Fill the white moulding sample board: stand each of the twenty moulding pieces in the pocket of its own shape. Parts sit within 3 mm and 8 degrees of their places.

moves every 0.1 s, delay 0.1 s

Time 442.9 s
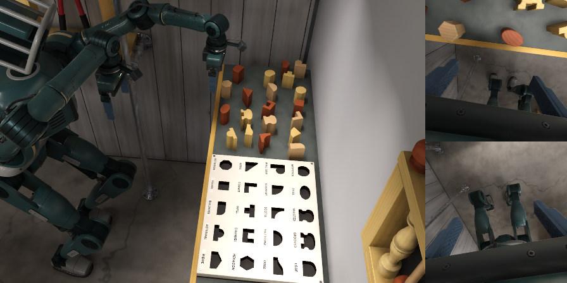C548 R433715485500600500480500402110e394672423 L506735542500600500481500402110e442694579

hold
B504499497
B515498491
B530496482
B543494474
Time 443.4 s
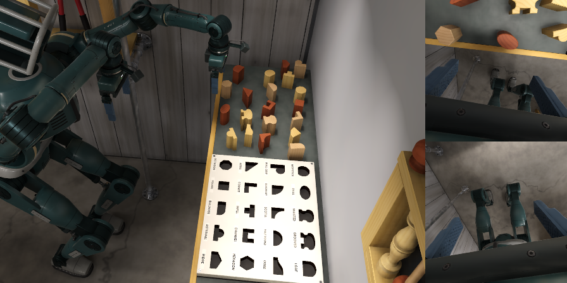C548 R435715483500600500478500402110e395672421 L510734538501600500479500402110e445694577

B553492468
B558491465
B558491465
B553491467
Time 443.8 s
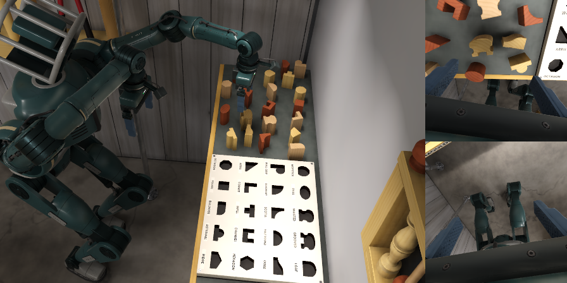C548 R454715466500600500469500405110e407672410 L534735514500600500470500405110e470694561

B545493472
B534495479
B520497488
hold
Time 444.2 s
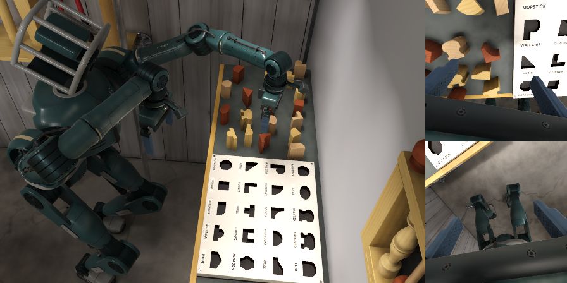C548 R468715451500600500462500408110e417672398 L550735493500600500463500407110e493694543

hold
hold
hold
hold
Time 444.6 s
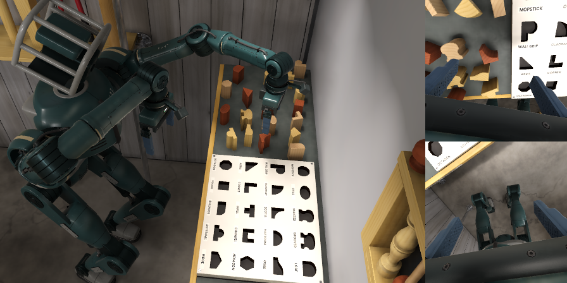C548 R467715451500600500461500408110e418672397 L550735493500600500462500407110e494694541

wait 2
R500497500e500497500 L500497500e500497500
R500490500e500490500 L500490500e500490500
R500483500e500483500 L500482500e500483500
R500477500e500479501 L500477500e500479499
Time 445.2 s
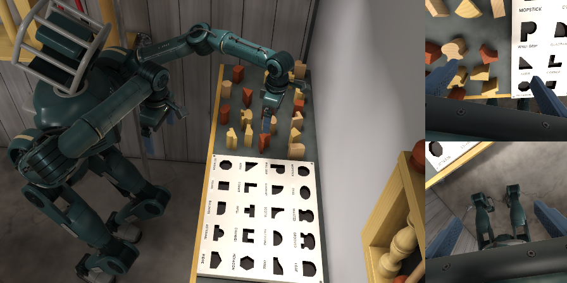C548 R467713451500600500461500408110e418671397 L550733493500600500462500407110e495692541

R500474500e500478501 L500475500e499478498
R500475500e500478501 L500475500e499478498
R500479500e500479500 L500478500e500479500
R500480500e500479500 L500480500e500480500
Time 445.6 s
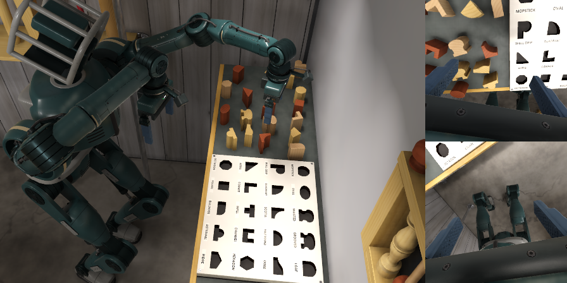C548 R467702451500600500461500408110e417661397 L550722493500600500462500407110e494682540

R500481500e500480500 L500481500e500480500
R500480500e500480500 L500480500e500480500
R500481500e500480500 L500481500e500480500
R500484500e501481499 L500485500e501481502
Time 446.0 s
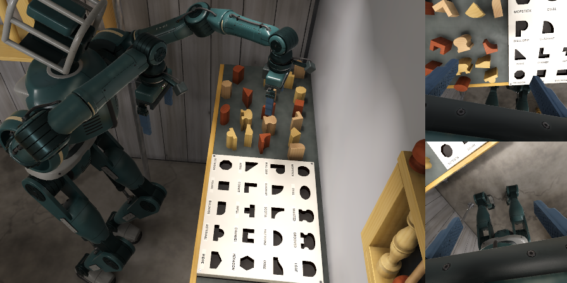C548 R467693451500600500461500408110e417652398 L550713493500600500462500407110e494674540

R500491500e501486498 L500491500e501486503
hold
hold
hold
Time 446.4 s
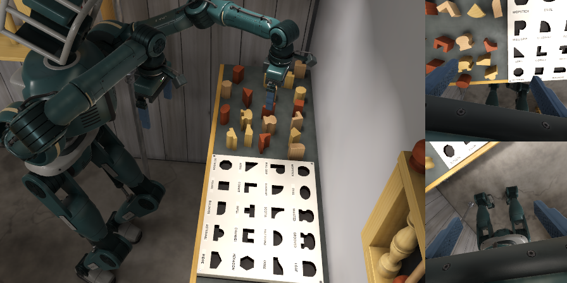C548 R467689451500600500462500408110e418647397 L550709493500600500462500407110e495668541

hold
hold
L500501500
L498505501500502501500
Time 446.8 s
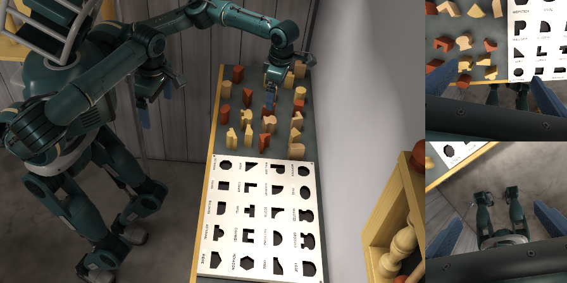C548 R467689451500600500461500408110e418647397 L550709493500600500462500407110e495668541

L495511503501505502500
L492518505501508503500
L488525507501510505500e505514517
L484529509501513505500e507519521
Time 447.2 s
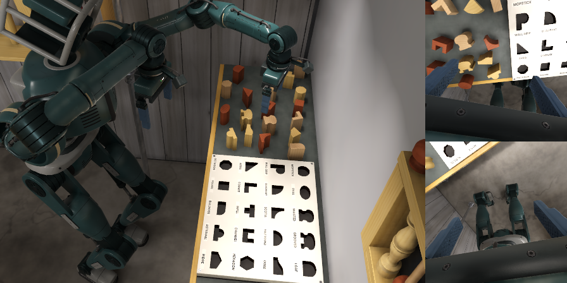C548 R467689451500600500461500408110e418647397 L548715494497600501455499411110e495670544

L480531511501516505500e506521525
L477531512500518505500e504521527
L475530513499519504500e502523530
L473527514498520502500e500525533
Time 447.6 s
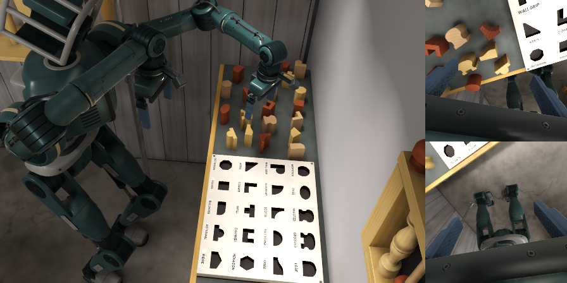C548 R467689451500600500461500408110e418647397 L539729499490599504434496425110e498678554

L472523515497520501500e497523534
L472519516497519500500e495521532
L473516516498518498500e493520530
L476513515498517497500e492519527
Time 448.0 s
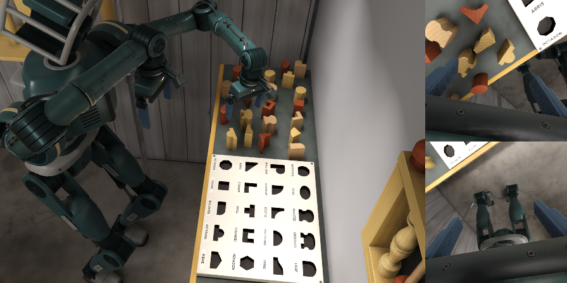C548 R467689451500600500461500408110e418647397 L527739506491600503415494447110e497688569

L478509514498515497500e491517525
L481506513498513497500e490511523
L485505510498510497500e491508518
L488503508499508497500e493507513
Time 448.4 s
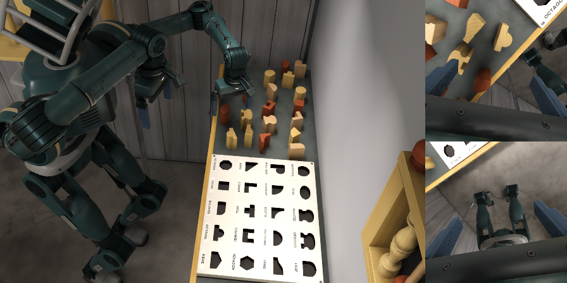C548 R467689451500600500461500408110e418647397 L518742512497600501406498467110e493695580

L492502505499505498500e495505509
L496501502500502499500e498502504
hold
L500500500
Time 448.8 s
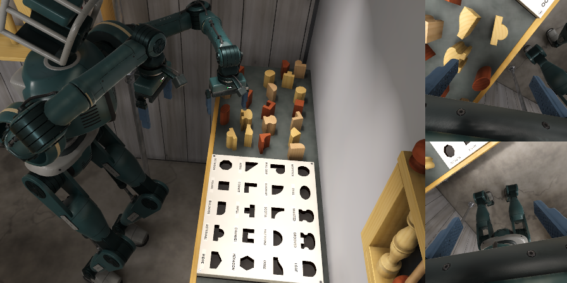C548 R467689451500600500462500408110e418647397 L515743514500600500404500473110e491697584

hold
hold
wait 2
B506504495
B518512486
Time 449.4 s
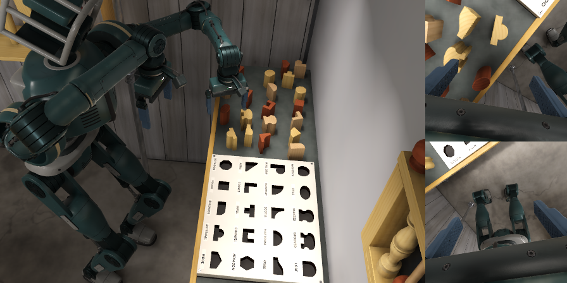C548 R467689451500600500461500408110e418647397 L515743514500600500404500473110e491697584

B531520476
B540525469
B544527467
B543526468
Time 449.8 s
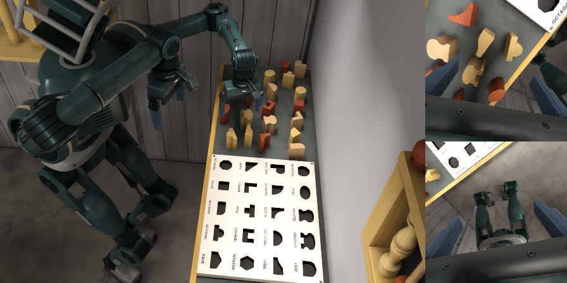C548 R478689449500600500456500410110e425647398 L530743508500600500402500479110e510697580

B535521473
B523514482
B509506492
hold
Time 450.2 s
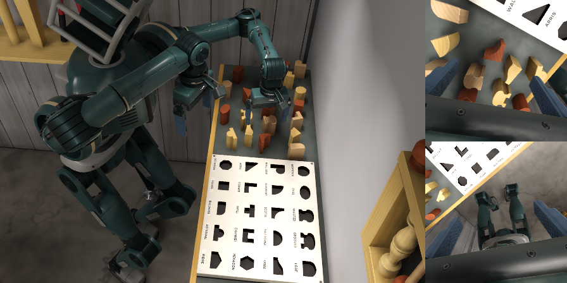C548 R492689444499600500449500414110e435647398 L549744499500600500401500487110e534697573

hold
hold
hold
hold
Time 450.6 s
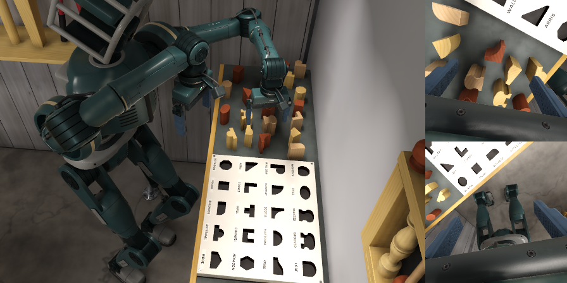C548 R491689444500600500448500414110e434647398 L548743499500600500401500487110e534697572

hold
R493500494500502500500 L498500510500499500460
R485500487500504500500 L496500522500498500460
R475500480500507500500 L493500536500497500460
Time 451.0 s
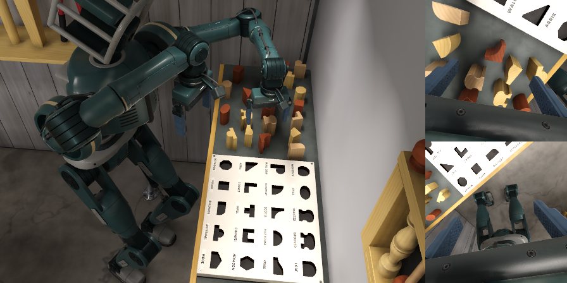C548 R491689443500600500448500415110e433647397 L548743501500600500401500487106e534697574

R470500474500509500500e467504480 L491500546500496500460
R467499471500510500500e462506480 L491500552500495500460
R466499471500510500500e462509481 L491499552500495500466
R466500471500510500500e463512482 L490500552500495500500
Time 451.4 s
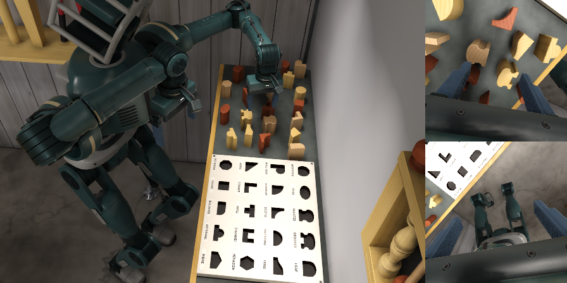C548 R479689433500600500438500422110e420649389 L545743519500600500402500481070e524699591

R467500472500510501500e464514484 L490502552501495500500
R468500473499509501500e466516486 L491506552501495500500
R470500474499508500500e469516488 L491510550500496500500
R478500481500506500500 L492517543500496501500
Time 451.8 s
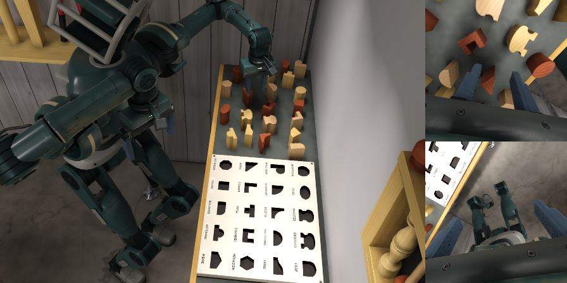C548 R464689421500600500427500432110e404655382 L541745542501600500404501474045e506701607

R486499488500505501500 L494522534501496500500
R494500494 L497523521501497500500
L499518510500498500500
L500510503
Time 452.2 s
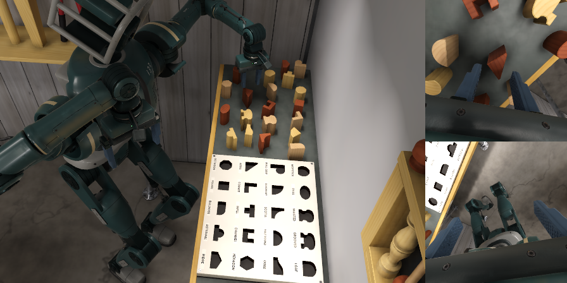C548 R457689416500600500422500437110e397659379 L538753557501600500405500469045e491701615

hold
L500501500
hold
L500501500
L500508499
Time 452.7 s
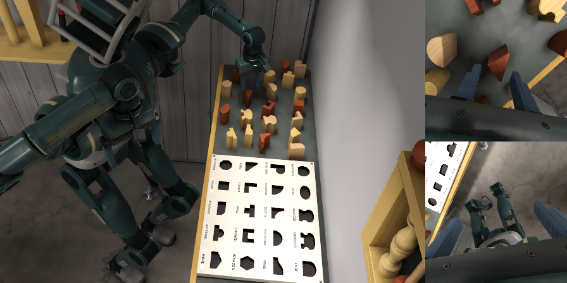C548 R457689416500600500422500437110e397659379 L538756557500600500405500468045e490701615

L500516499
L500521499
L500523500
L500518500
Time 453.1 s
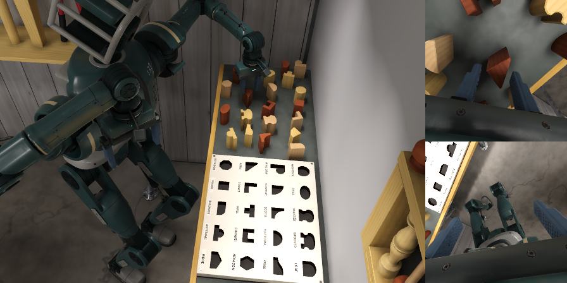C548 R457689416500600500422500437110e397659379 L538762557500600500405500468045e491701615

L500511500
L500505500
hold
hold
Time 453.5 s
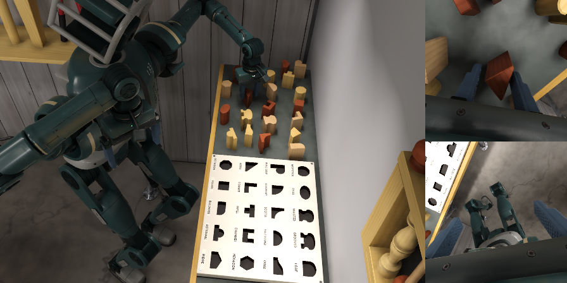C548 R457689416500600500422500437110e397659379 L538767557500600500405500468045e491701615

L500500500500500500472
hold
hold
hold
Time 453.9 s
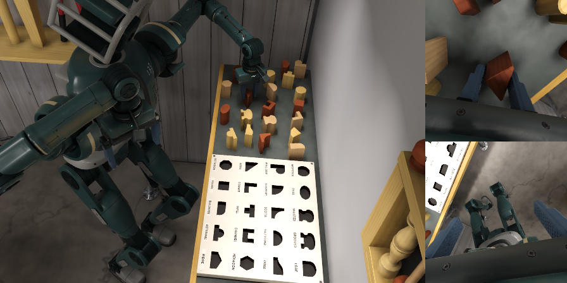C548 R457689416500600500422500437110e397659379 L538767557500600500405500468031e491701615

hold
hold
L500498500
L500490500500499500500e499503501
L500481499500496500500e498503501
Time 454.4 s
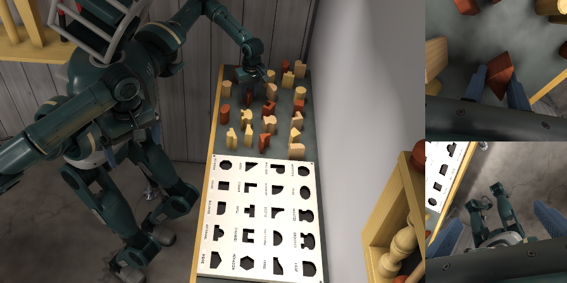C548 R457689416500600500422500437110e397659379 L538767557500600500405500467030e491701615

L500473496500490500500e501503500
L500469492500484500500
L500471486500481500500
L499474480500481500500
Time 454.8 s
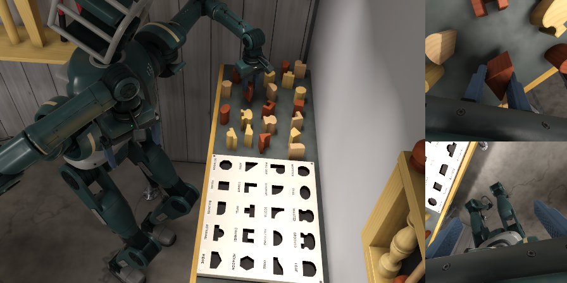C548 R457689416500600500422500437110e397660379 L538755555501600500413501451030e492702615

L499479474500481500500
L499483471500481501500
L499488469500481501500
L499491467500481500500
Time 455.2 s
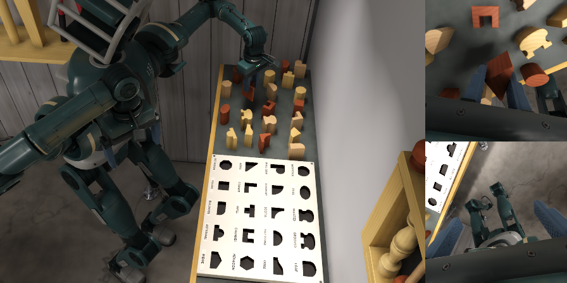C548 R457689416500600500422500437110e397660379 L538746543500600500430500429030e501701610

L499493466500481500500
L499495466499480500500
L499497466499480500500
L499499467500481500500e525494475
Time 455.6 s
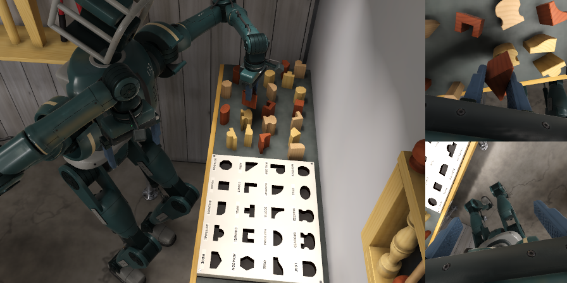C548 R457689416500600500422500437110e397660379 L537744529500600500453500412030e514700601

L499500467500481500500
L498500466500481500500
L498501466499481500500
L499501466499481500500
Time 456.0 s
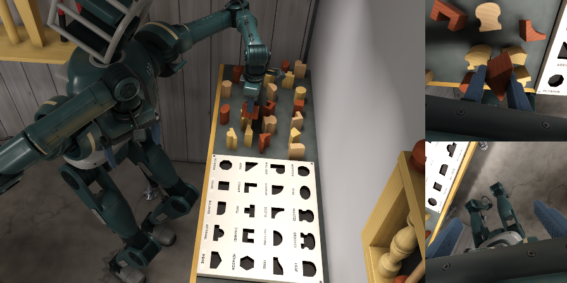C548 R457689416500600500422500437110e397659379 L536743514500600501480501402030e525698589

L499502467500481500500
L499503466500480500500
L499504466500480500500e515497468
L498506467500481500500e513497468
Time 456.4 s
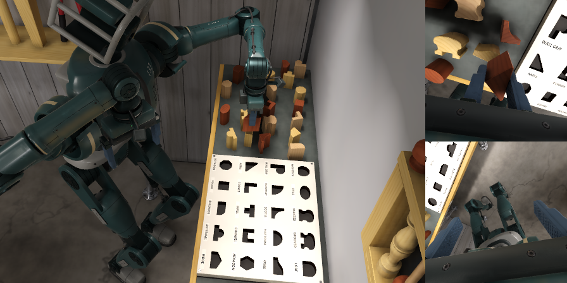C548 R457689416500600500422500437110e397659379 L536744499500600501509501400030e533698576

L498507467499481499500e511499468
L499508468499481499500e509499470
L499512469500481500500
L499515470500481500500
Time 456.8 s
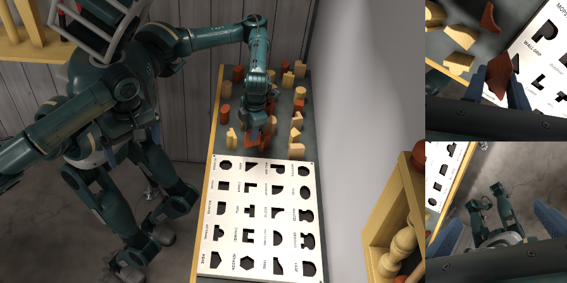C548 R457689416499600500422500437110e397659379 L535748485500600500537500407030e538697562

L499519475499482500500
L499521482499484500500
L500519489500487500500
L500514495500491500500
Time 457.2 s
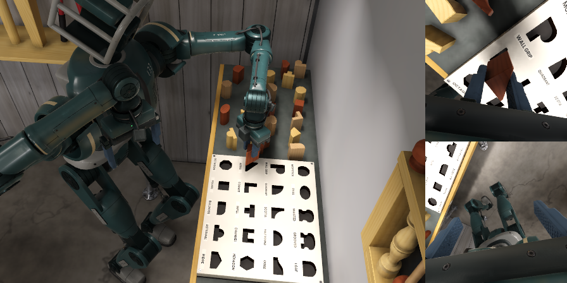C548 R457689416500600500422500437110e397659379 L535756476500600500559500419030e540700551

L500507499
hold
L500500501500500500500
hold
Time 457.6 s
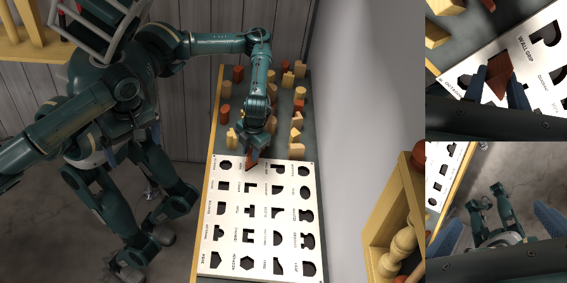C548 R457689416500600500422500437110e397659379 L535759475500600500564500423030e540702550

hold
L499502500
L499504500
L500505500
L500506500
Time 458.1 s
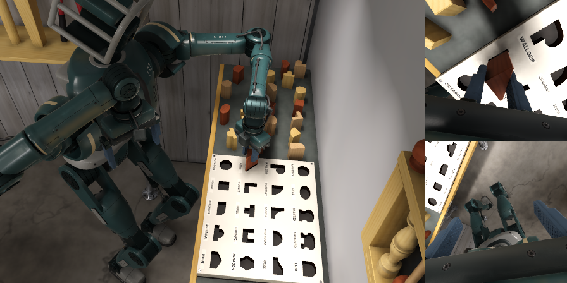C548 R457689416500600500422500437110e397660379 L534760475500600500564500423030e540702550

L500506500
L500506500
L500505500
L500505500
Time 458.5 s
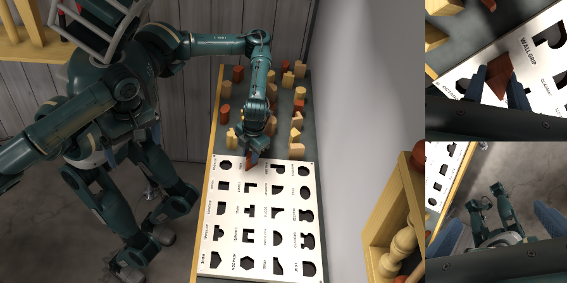C548 R457689416500600500422500437110e397660379 L535763475500600500564500423030e540703550

L500506500
L500506500
L500505500500499500511
hold
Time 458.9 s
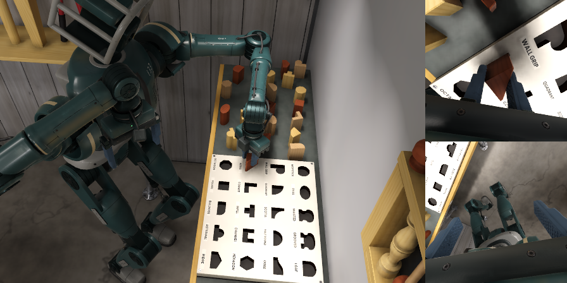C548 R457689416500600500422500437110e397660379 L535765475500600500564500423030e540705550

L500501500500500500500
hold
hold
hold
L500487500
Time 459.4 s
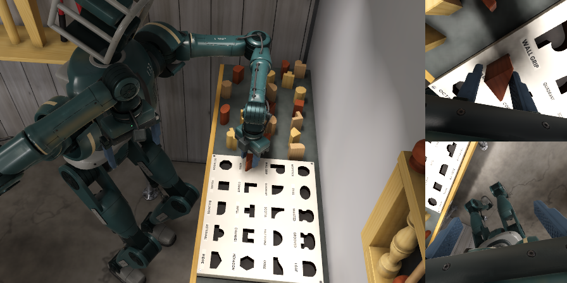C548 R457689416500600500422500437110e397660379 L535765475500600500564500423041e540705549

L500474501
L502462505500498500500e499480506
L504459514500495500500
L507471531500490500500
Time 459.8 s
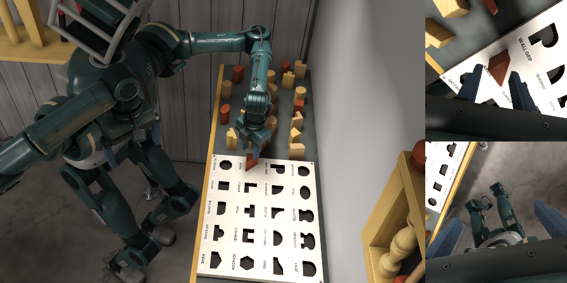C548 R457689416500600500422500437110e397660379 L535753477500600500566500425041e540700551

L510490547500485500515
L512500555500483500500
L513501555500483500500
L512500554501483500500
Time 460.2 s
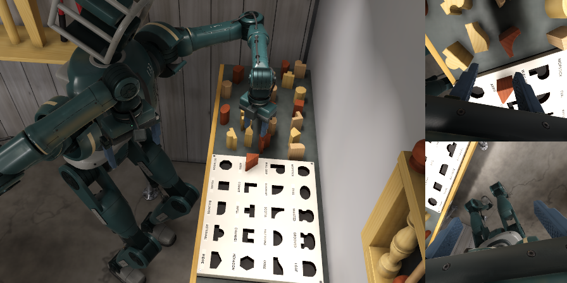C548 R457689416500600500422500437110e397660379 L540748497500600500580499441056e536698569

L512500554501483501500
L512500555500483501500
L513500555500483500500
L513500554501484499500
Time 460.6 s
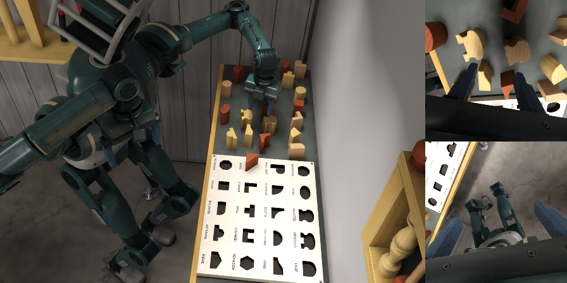C548 R457689416500600500422500437110e397660379 L545748520500600499593500463056e525700590

L512500554501484500500
L512500555501483500500
L512501555500483500500
L513502554500483500500
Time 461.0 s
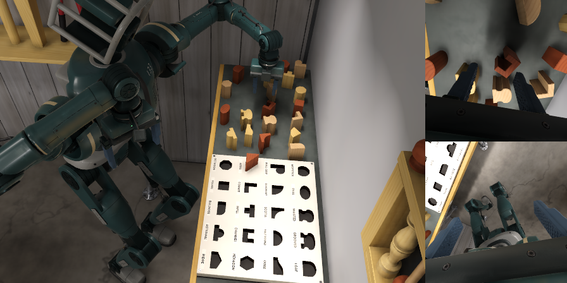C548 R457689416500600500422500437110e397660379 L550749544500600500599500488056e510701604

L513502555501483500500
Re500499500 L513503555501483500500e475503513
L512505553501484500500e478505510
L511508550500485500500
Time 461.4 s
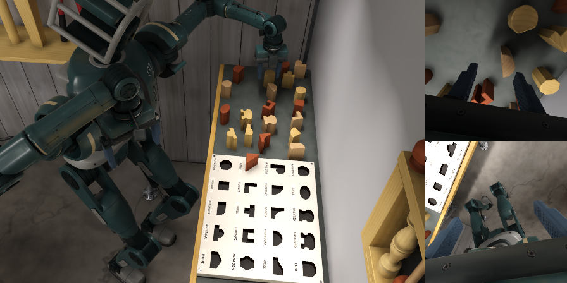C548 R457689416500600500422500437110e397659379 L556750568500600499599500513056e498702612

L510511544500486500500
L507513531501489500500
L504512517501493499500
L501507507
